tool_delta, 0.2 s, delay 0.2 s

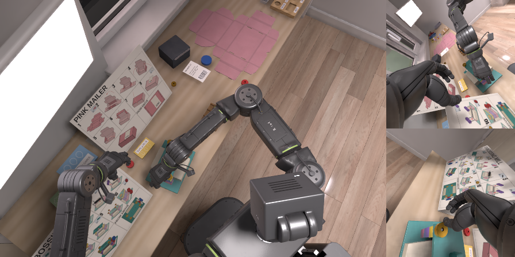R -97 1062 217, 0 100 0, -80 0 -60, 18, tips 12 28 103, 19 59 106, 5 59 105, -8 34 55, -18 33 50. L -211 854 211, 0 100 -1, -49 -1 -87, 40, tips 12 -13 104, 20 -66 105, 6 -66 105, -8 -34 55, -18 -33 50. Base. Camera 1178, 2 92 38, 100 -2 0

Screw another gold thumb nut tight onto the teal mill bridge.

R494496501500500500511t494489502i500500500m500500500r500500500l500500500 L500500500500500500499t500501500i500500500m500500500r500500500l500500500 B500500500
